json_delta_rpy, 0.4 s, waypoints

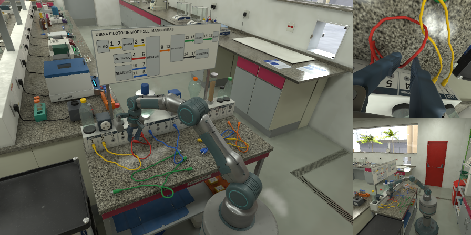R 599 398 109, 2 18 -98, -20 96 17, 26. Base. Camera -462 527 962, 78 -30 -55, -34 -94 4

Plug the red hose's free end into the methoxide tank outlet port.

{"arm": {"position": {"x": 6.5, "y": 0.4, "z": 0.9}, "rotation": {"roll": 0.5, "pitch": -0.2, "yaw": 0.4}}, "base": {"forward": 0.0, "left": -0.2, "turn_left": 0.0}}
